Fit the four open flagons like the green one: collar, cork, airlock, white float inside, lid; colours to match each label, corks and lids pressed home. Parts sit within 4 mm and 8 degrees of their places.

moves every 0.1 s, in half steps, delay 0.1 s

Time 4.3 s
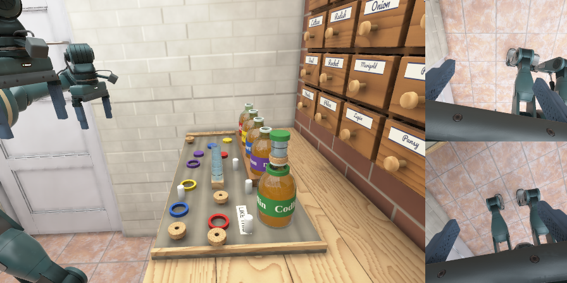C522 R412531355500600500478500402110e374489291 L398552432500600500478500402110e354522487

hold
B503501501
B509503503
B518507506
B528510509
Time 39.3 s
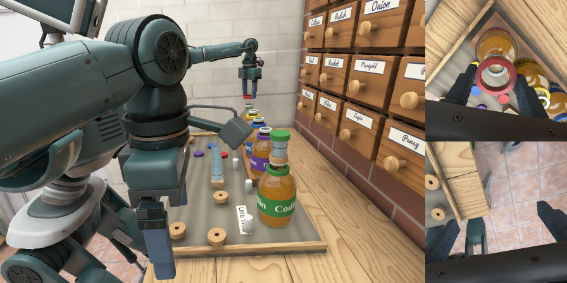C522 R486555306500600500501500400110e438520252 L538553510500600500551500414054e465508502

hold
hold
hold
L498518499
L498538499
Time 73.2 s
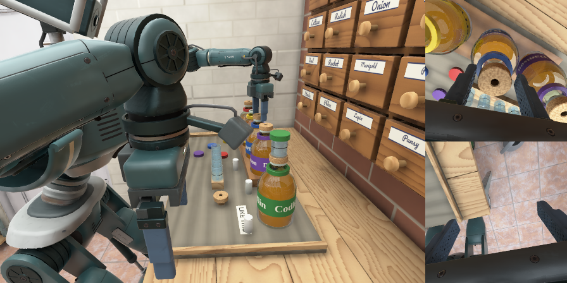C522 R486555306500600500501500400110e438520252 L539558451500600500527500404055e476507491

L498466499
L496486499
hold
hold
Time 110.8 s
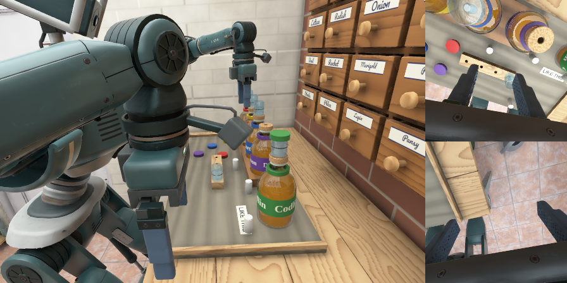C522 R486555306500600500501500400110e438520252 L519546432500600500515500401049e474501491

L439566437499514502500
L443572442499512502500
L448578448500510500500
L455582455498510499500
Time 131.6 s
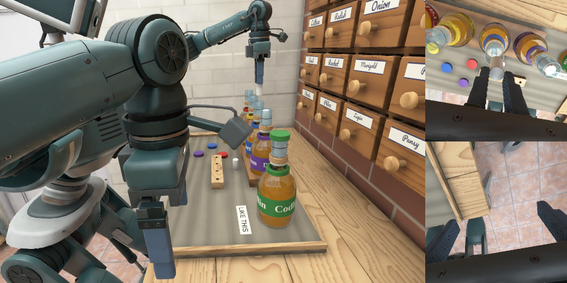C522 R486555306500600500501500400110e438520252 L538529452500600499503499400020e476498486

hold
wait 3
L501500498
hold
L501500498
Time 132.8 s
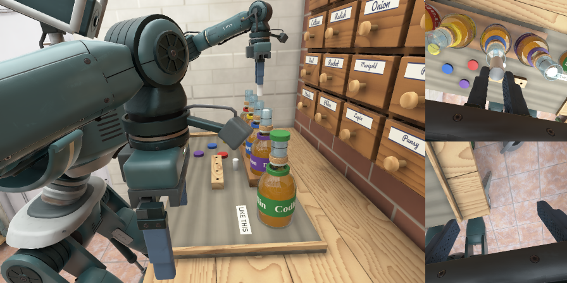C522 R486555306500600500501500400110e438520252 L538531451500600500503500400020e475499487

L500542500
L500538500
L500532500
L500528500
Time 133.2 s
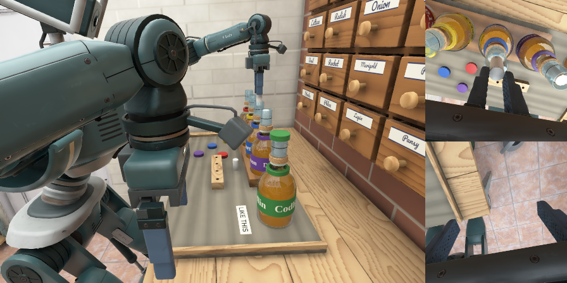C522 R486555306500600500501500400110e438520252 L538540451500600500503500400020e475503490

L500524500
L500514500
L500504500
hold
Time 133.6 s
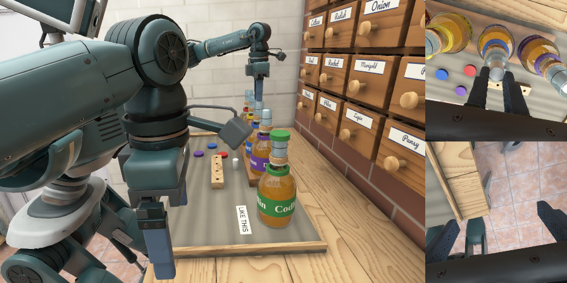C522 R486555306500600500501500400110e438520252 L538544451500600500503500400020e475504490

hold
L500500500500500500511
hold
hold
hold
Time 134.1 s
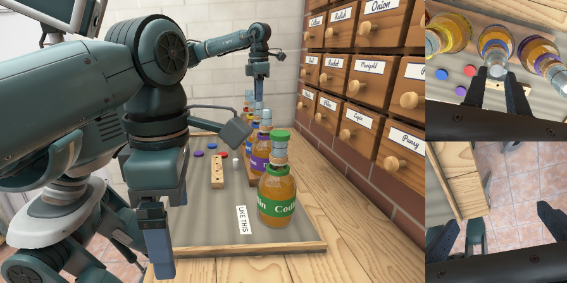C522 R486555306500600500501500400110e438520252 L538544451500600500503500400031e475504490

L498492499
L494476494
L477474480e494480498
L454486461
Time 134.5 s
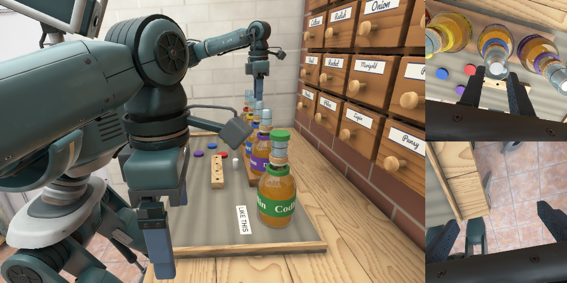C522 R486555306500600500501500400110e438520252 L537540450500600500503500400031e475502490

L437506447
L428524439
L427536436
L427542436499500502500
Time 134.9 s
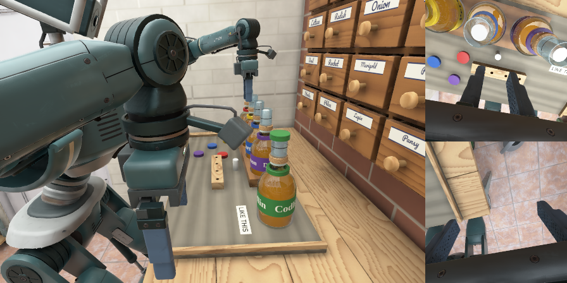C522 R486555306500600500501500400110e438520252 L523543439501600500503500400031e472502493

L428546439499500502503e499502502
L429550440
L429552440
L429554440
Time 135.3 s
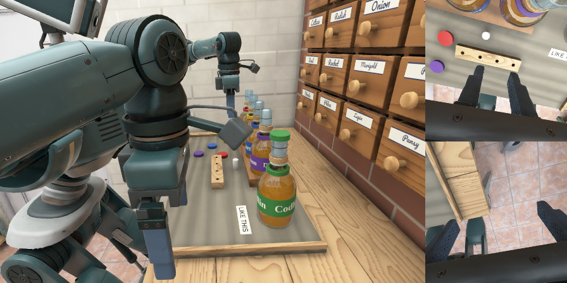C522 R486555306500600500501500400110e438520252 L506555425500600501503501400034e473503492

L431556441
L433556442e524502475
L433558445497500501500
L433558445
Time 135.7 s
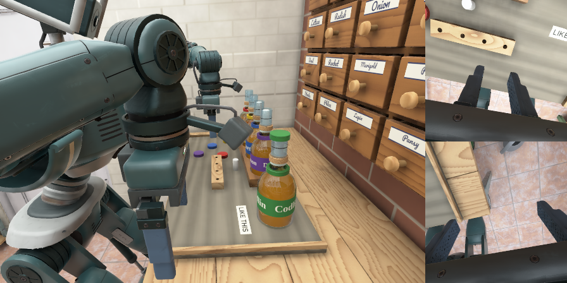C522 R486555306500600500501500400110e438520252 L493565415501600501503501400034e478504487

L435562446499500502500
L438562446
L440562450
L444562455e538518434
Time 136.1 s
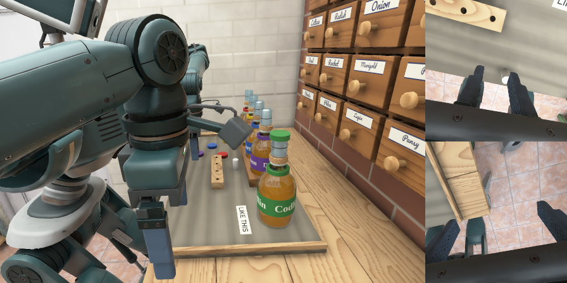C522 R486555306500600500501500400110e438520252 L479579403500600501503501400034e487508474

L454552464
L470536477
L485520487
L493508496
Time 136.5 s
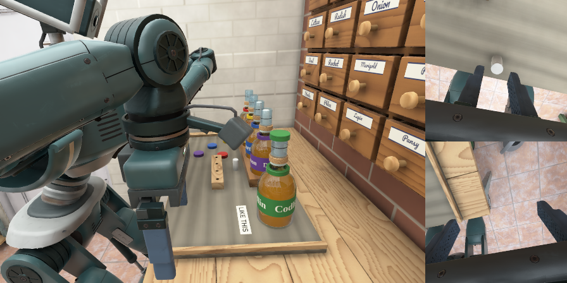C522 R486555306500600500501500400110e438520252 L471588397500600500504500400034e492511465

L500502500
hold
hold
hold
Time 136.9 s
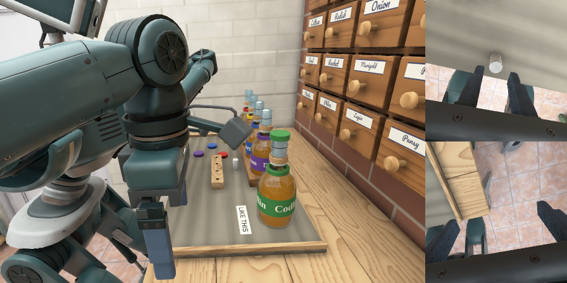C522 R486555306500600500501500400110e438520252 L470589397500600500504500400034e492512465

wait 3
L500518500
L500536500
L500540500
L500530500500502500500
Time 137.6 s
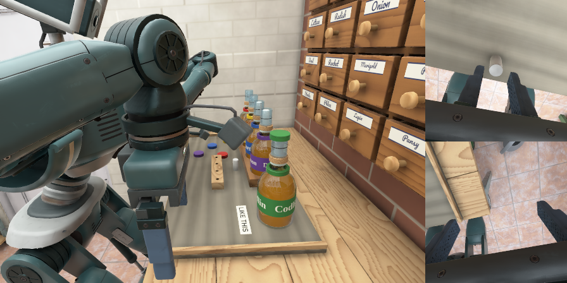C522 R486555306500600500501500400110e438520252 L471595397500600500504500400034e493515464

L499518502
hold
hold
L500500500500500500484
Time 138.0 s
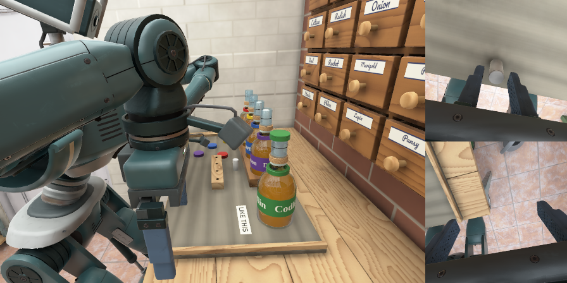C522 R486555306500600500501500400110e438520252 L470597397500600500503500400034e493517463

hold
hold
hold
hold
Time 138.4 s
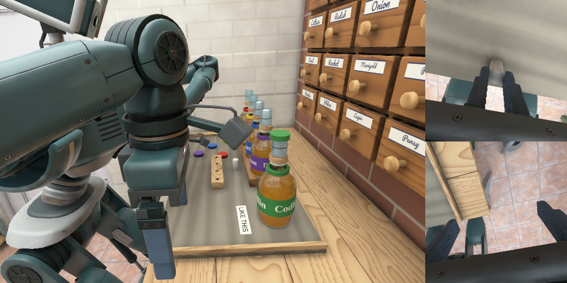C522 R486555306500600500501500400110e438520252 L470597397500600500503500400020e493517463

hold
L502480501
L507460507
L520442523500498500500
L534434542
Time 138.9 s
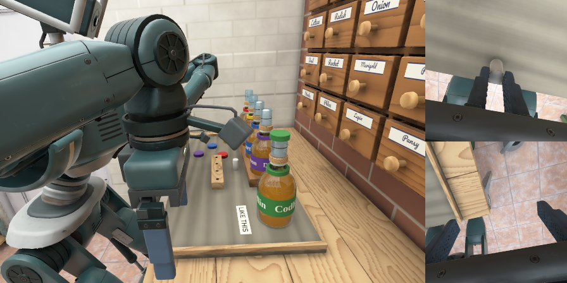C522 R486555306500600500501500400110e438520252 L472592398500600500503500400020e491512468

L547428556500496500500
L550430562500494500500
L553434565500494500500e443476577
L555436569500494500500e441480569
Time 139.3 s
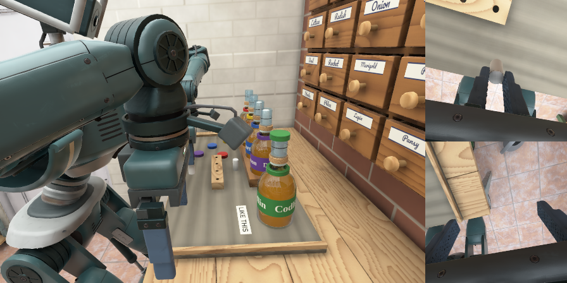C522 R486555306500600500501500400110e438520252 L481576410500600500506500400020e480506486

L557436570500494500500
L555438569503494499500
L557440570503494499500
L557442570503492499500
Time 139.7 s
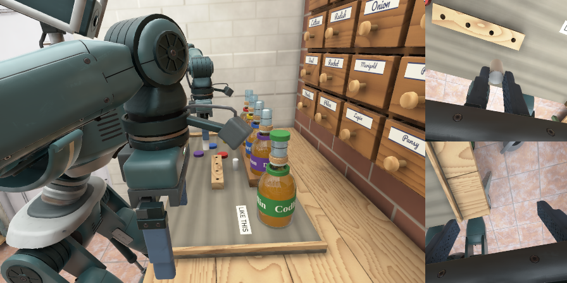C522 R486555306500600500501500400110e438520252 L493563424500600500510500401020e469504497

L556442571500492500500
L557442572500494500500
L557446572501494498500e478490512
L557446572503492499500
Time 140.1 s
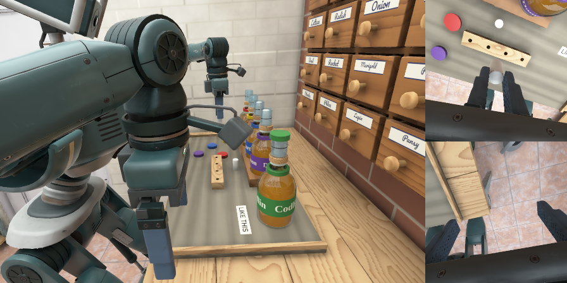C522 R486555306500600500501500400110e438520252 L507549441500600499516499401020e463504502

L559446574503492499500
L559450574501494498500
L559452576501494498500
L561454578503492499500
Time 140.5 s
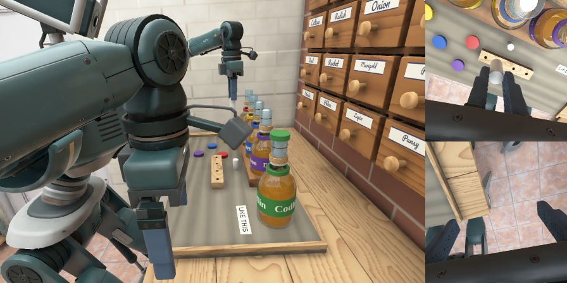C522 R486555306500600500501500400110e438520252 L518539455500600499520499402020e462503502

L561458578503492499500
L561462578503492499500
L561472575503494499500e522484474
L557484570503496499500
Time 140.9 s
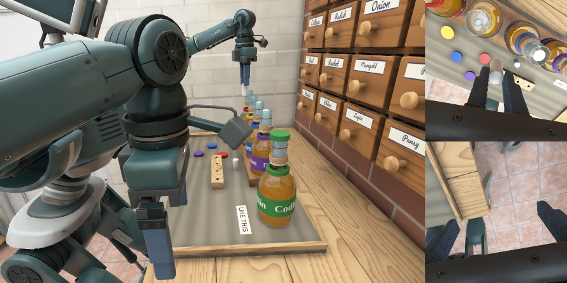C522 R486555306500600500501500400110e438520252 L532529473500600500526500403020e466500497

L542496552
L528504533501498498500
L514506515
hold
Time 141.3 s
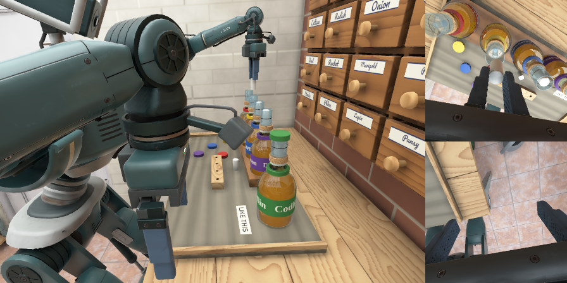C522 R486555306500600500501500400110e438520252 L539529481500600499527499404020e469500494

hold
hold
L498516499
L496532499
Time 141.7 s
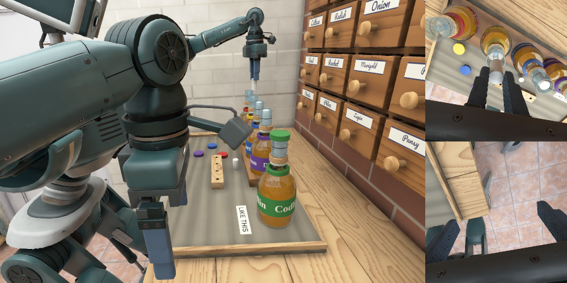C522 R486555306500600500501500400110e438520252 L539530481500600500527500404020e469500495

L496542499
L497542501
L500536500
L500530500
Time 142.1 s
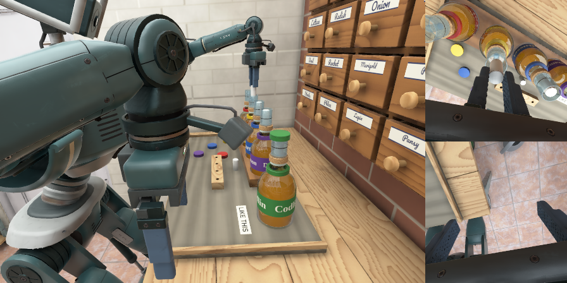C522 R486555306500600500501500400110e438520252 L538539481500600500527500404020e468504498

L500526500
L500522500
L500514500
hold
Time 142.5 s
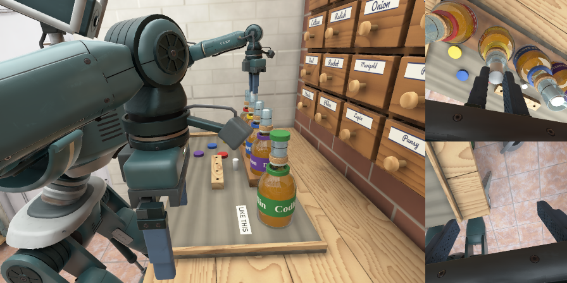C522 R486555306500600500501500400110e438520252 L538543481500600500527500404020e467506499

hold
hold
L500500500500500500511
hold
hold
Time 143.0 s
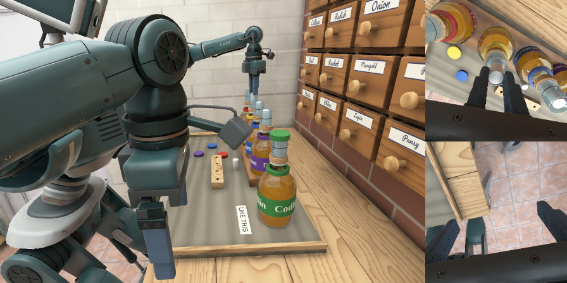C522 R486555306500600500501500400110e438520252 L538544481500600500527500404029e467506499

hold
L499490497
L497472491
L486464471
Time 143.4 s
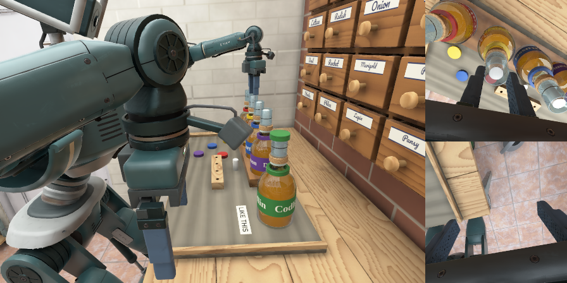C522 R486555306500600500501500400110e438520252 L538542481500600500527500404031e468505498

L472468442
L461482418500500500503e490482500
L455502407499498502500
L455524407
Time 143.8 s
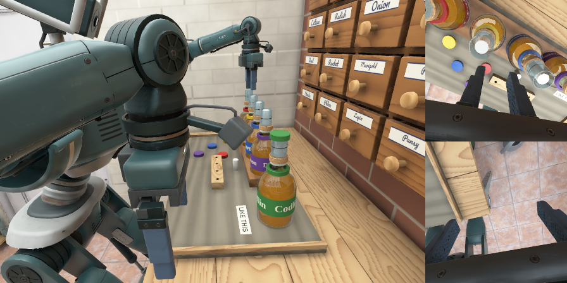C522 R486555306500600500501500400110e438520252 L532537467500600501527501404034e466502498

L457544413
L461562423
L465576430
L472586442e509520501
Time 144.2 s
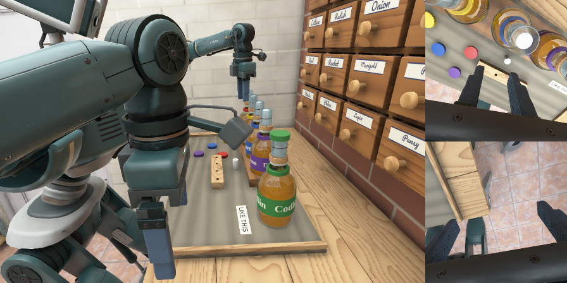C522 R486555306500600500501500400110e438520252 L522547450500600501528501404034e467505498

L476594453e510522500
L481598463e513528499
L485602473498500499500e512532501
L489600481
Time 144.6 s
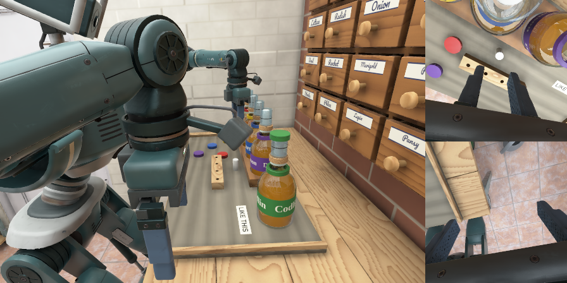C522 R486555306500600500501500400110e438520252 L518567441500600501529501404034e470511498

L493598488
L496580495
L497554498
L498528499
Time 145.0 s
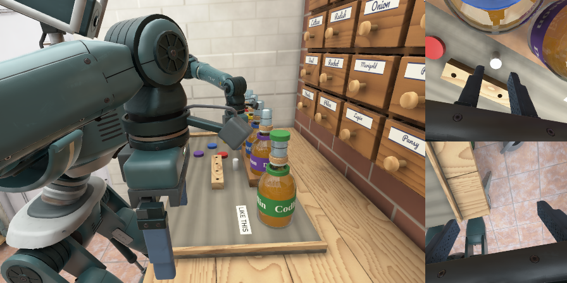C522 R486555306500600500501500400110e438520252 L516586438500600500529500404034e473517497

L498512499
L500502500
hold
hold
L500518500
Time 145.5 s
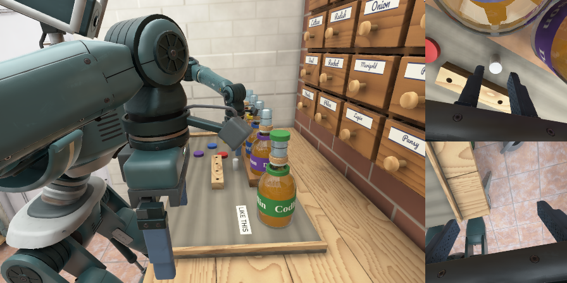C522 R486555306500600500501500400110e438520252 L516589438500600500529500404034e473518497

L498536499
L498540499
L500528500
L500516500
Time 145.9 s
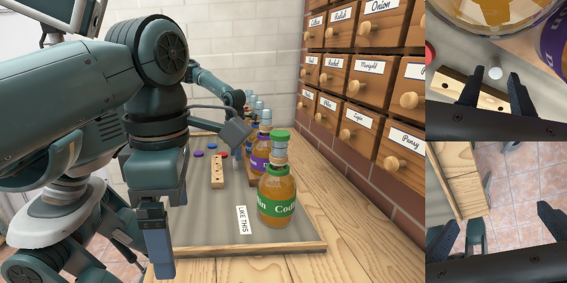C522 R486555306500600500501500400110e438520252 L516595438500600500529500404034e474521497

hold
hold
L499500502500500500484
hold
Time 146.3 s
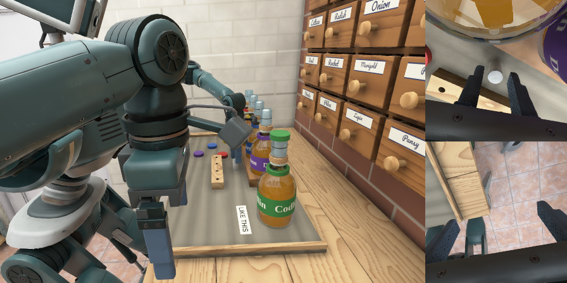C522 R486555306500600500501500400110e438520252 L516596438500600500529500404028e474522497

hold
hold
hold
hold
L500480500
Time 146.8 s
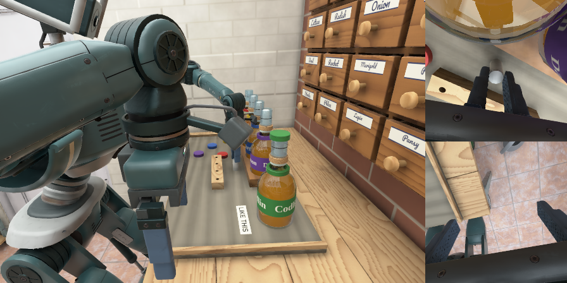C522 R486555306500600500501500400110e438520252 L516596438500600500529500404020e474522497

L502458501
L503432502e491466503
L504414508
L506404516
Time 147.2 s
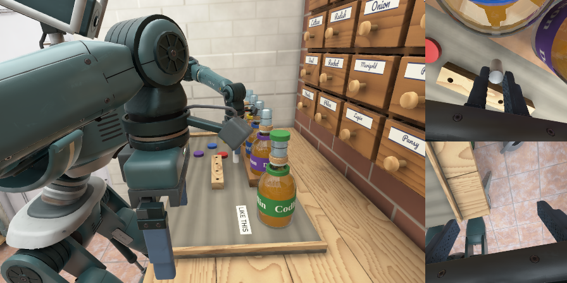C522 R486555306500600500501500400110e438520252 L516583439501600500529500404020e472516498

L508400524500498500500
L511400534500496500500
L514404541
L515408549501496503500e478468507
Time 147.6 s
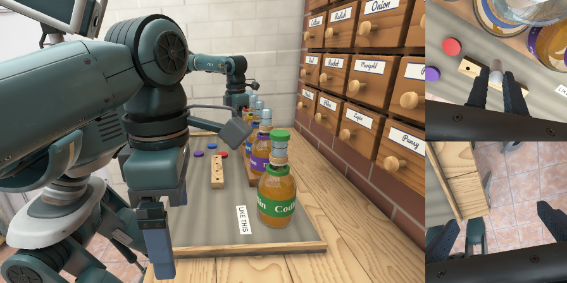C522 R486555306500600500501500400110e438520252 L518562446501600500530500405020e467509501

L518412556502494501500
L521416562502492501500
L522422568500492500500
L523428573500492500500
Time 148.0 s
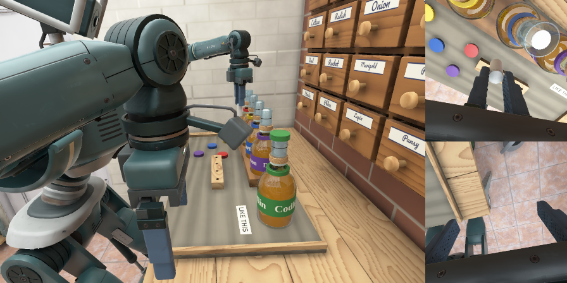C522 R486555306500600500501500400110e438520252 L523544459500600500535500406020e463504502

L522432578500492500500
L524440582503490499500
L525448587503490499500
L527456593502490501500e502482489
